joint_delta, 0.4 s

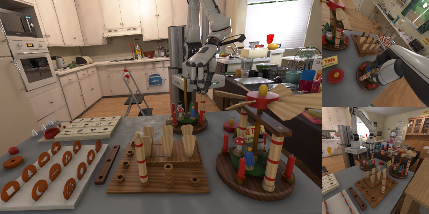R joints 4 1 133 -69 49 91, 505 -148 176, 1 -3 -100, 41 -91 4, 11, tips 22 48 177, 34 79 178, 10 81 178, -14 61 80, -31 60 72. Torso joints 540. Base. Camera 1154 -481 371, -92 19 -35, 23 97 -8

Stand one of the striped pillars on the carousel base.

R501510505487489523489t500515496i498493498m499492497r500500500l500500500 B500500500
